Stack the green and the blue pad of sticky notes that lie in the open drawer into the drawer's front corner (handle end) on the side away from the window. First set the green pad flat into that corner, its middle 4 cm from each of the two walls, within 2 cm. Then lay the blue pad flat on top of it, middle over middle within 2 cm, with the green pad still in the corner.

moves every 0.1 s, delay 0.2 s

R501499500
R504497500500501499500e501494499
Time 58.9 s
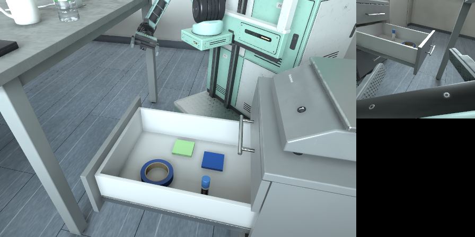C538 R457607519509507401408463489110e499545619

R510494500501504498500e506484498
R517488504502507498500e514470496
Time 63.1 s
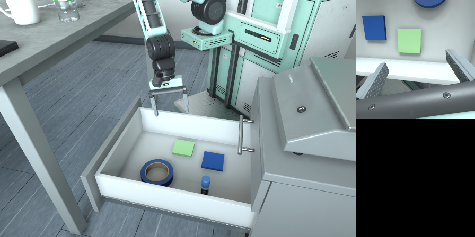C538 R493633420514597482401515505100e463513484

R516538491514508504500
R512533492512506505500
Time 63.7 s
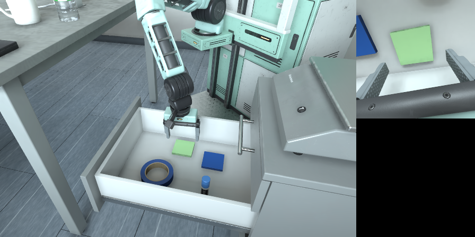C538 R501655415505600508403503522100e474531460

hold
R501500499
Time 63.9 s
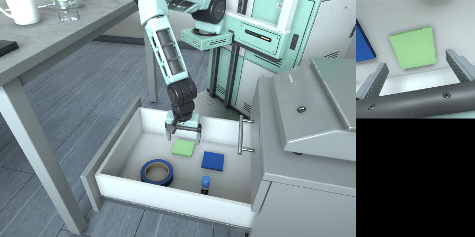C538 R502657414503599510403501524100e475533458

hold
hold
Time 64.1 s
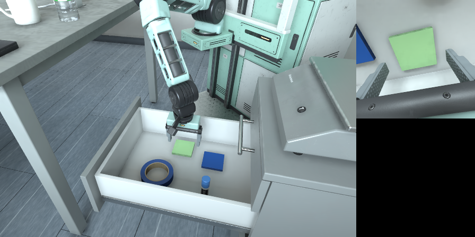C538 R502657414503599510403500524100e476534457

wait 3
R500498501
hold
R501499500
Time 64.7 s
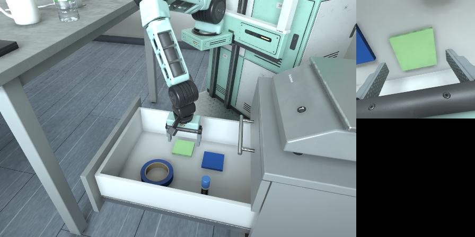C538 R502657414503599510403500524100e476534457

hold
hold
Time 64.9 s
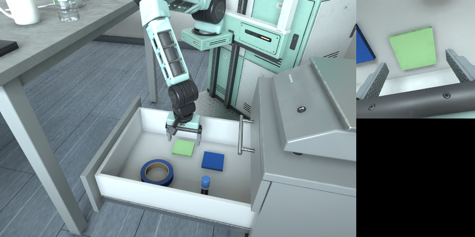C538 R502657414503599510403500524100e476533458

R499504499
R499509499
